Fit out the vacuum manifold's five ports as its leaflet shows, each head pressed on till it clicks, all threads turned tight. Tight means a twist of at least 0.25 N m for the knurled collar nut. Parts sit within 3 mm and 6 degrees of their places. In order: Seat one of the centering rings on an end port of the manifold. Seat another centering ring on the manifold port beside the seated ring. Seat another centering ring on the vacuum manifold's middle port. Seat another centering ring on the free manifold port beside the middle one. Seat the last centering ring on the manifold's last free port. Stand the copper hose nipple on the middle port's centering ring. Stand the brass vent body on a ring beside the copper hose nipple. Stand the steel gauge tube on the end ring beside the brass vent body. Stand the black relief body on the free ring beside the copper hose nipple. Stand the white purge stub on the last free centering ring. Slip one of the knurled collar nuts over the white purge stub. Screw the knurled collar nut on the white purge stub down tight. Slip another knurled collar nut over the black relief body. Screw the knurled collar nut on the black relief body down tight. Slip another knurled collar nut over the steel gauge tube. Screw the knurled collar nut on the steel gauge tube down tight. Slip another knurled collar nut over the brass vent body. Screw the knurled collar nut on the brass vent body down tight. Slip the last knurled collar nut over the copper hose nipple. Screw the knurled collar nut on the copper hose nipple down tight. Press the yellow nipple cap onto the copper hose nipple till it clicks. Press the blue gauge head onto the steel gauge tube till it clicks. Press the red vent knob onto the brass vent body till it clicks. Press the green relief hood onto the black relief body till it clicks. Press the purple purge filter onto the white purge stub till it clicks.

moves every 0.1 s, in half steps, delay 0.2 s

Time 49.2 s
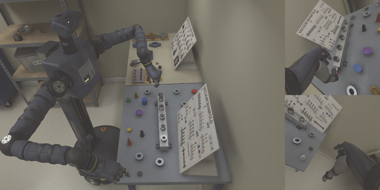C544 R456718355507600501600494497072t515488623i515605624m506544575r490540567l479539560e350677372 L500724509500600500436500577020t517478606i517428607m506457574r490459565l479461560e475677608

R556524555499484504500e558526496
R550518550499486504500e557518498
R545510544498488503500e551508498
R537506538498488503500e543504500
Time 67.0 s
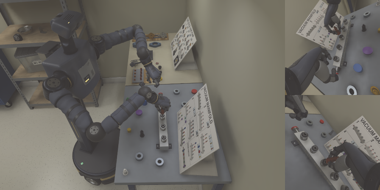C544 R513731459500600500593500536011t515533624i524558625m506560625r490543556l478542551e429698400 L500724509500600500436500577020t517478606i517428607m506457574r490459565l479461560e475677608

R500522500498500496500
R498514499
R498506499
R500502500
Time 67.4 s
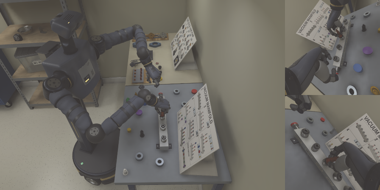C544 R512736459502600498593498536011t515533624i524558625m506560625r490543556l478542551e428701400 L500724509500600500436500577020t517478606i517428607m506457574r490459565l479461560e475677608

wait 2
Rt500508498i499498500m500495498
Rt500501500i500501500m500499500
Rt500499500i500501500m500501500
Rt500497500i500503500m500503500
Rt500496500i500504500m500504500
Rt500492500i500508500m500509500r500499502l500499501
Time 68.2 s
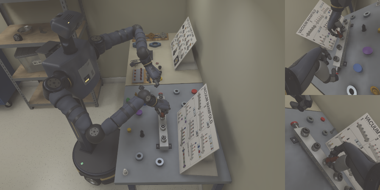C544 R512737459503600498593498536014t515531625i524559625m506561626r490543556l478542551e428702400 L500724509500600500436500577020t517478606i517428607m506457574r490459565l479461560e475677608

Rt500494499i500508500r500497503l500499503
Rt500496500r500499505l500499503
Rt500499500i500503500r500499503l501499506
Rr500500502
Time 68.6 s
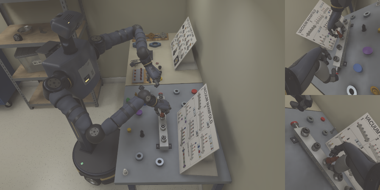C544 R512737459503600498593498536029t515524624i524567625m506569626r490542558l478541552e428702400 L500724509500600500436500577020t517478606i517428607m506457574r490459565l479461560e475677608

Rr500500502l500500503
Ri500501500r500500502l500500502
Rr500500502
R500498500r500500502
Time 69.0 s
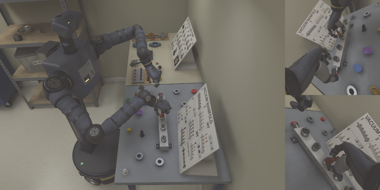C544 R512737459503600498593498536032t515523624i524570625m506571626r490541562l478540558e428702400 L500724509500600500436500577020t517478606i517428607m506457574r490459565l479461560e475677608

R500484500r500500502l501499501e505482496
R500460500r500500502e508474496
R498434496502500501500
R494414491503502502500
R482424467500508503500
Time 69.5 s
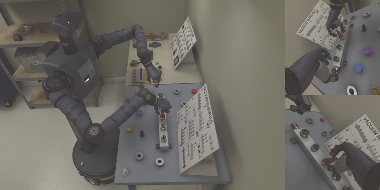C544 R513733459503600497593498536032t515523624i524570625m506571626r490541565l479539560e429699399 L500724509500600500436500577020t517478606i517428607m506457574r490459566l479461560e475677608

R466454435502516501500
R456486412502520501500
R452510407502520501500
R460524423502516501500
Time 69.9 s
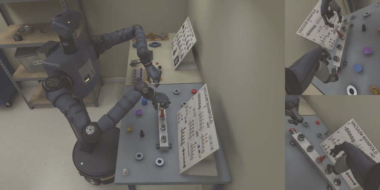C544 R509718452502600499595499530032t515523624i524570625m506571626r490541565l479539560e426693394 L500724509500600500436500577020t517478606i517428607m506457574r490459565l479461560e475677608

R474532451500510503500e454506471
R488526476500506503500
R496514492
R500504497
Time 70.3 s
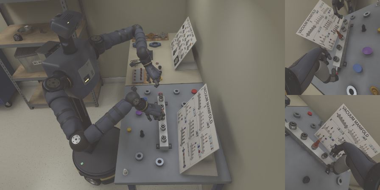C544 R500722435501600500598499518032t515523624i524570625m506571626r490541565l479539560e413694385 L500724509500600500436500577020t517478606i517428607m506457574r490459565l479461560e475677608

hold
hold
Lt500501502i500499503m500500501
Lt501506509i500492511m499499512
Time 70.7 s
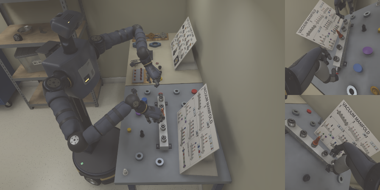C544 R500724434500600500599500517032t515523624i524570625m506571626r490541565l479539560e412695384 L500724509500600500436500577020t517478606i517428607m506457574r490459566l479461560e475677608

Lt501517517i501479517m498485535
Lt501527515i505472513m499463546
Lt501527507i506480505m501443536
Lt499516501i506492500m502454516
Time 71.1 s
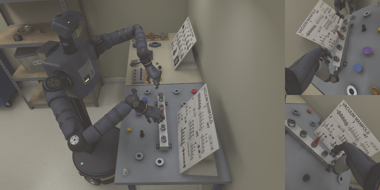C544 R500724434500600500599500517032t515523624i524570625m506571626r490541565l479539560e412695384 L500724509500600500436500577043t518489620i517412623m505451600r490459565l479461560e475677608

Lt497507499i503495499m501472502
Lt497503499
Lm500496499
hold
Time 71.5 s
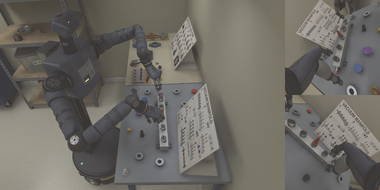C544 R500724434500600500599500517032t515523624i524570625m506571626r490541565l479539560e412695384 L500724509500600500436500577096t516511623i523395624m506396626r490459566l479461560e475677608

L496498502500504500500t500487501i500508501m500508500
L489496504500512500500t500483501i500512501m500512500
L478496509498520499500t500485501i500513500m500512500
L469502512498526499500t500487500i500512500m500512500
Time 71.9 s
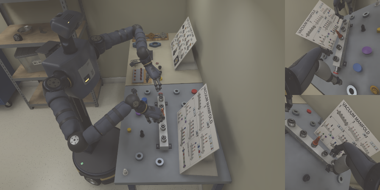C544 R500724434500600500599500517032t515523624i524570625m506571626r490541565l479539560e412695384 L500724509500600500438500578091t515505624i523399625m506399625r490459565l479461560e475677609

L465508514500532500500t500485500i500513500m500512500
L464512515502534501500t500486500i500513500m500512500
L464514515499534502500t500488500i500512500m500512500
L463514512499534502500i500511500m500512500
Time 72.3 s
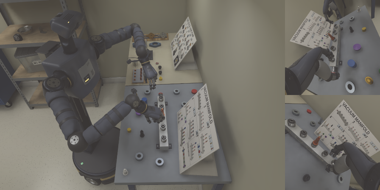C544 R500724434500600500599500517032t515523624i524570625m506571626r490541565l479539560e412695384 L493725512501600500456500590056t515486624i523416625m506415625r490459565l479461560e471677613

L463516512500534500500t500499500i500505500m500505500
L462518514500534500500t500498500i500504500m500505500
L464520515500534500500m500502500
L464522515500534500500t501488498i500506499m500506499r500500498l500500498
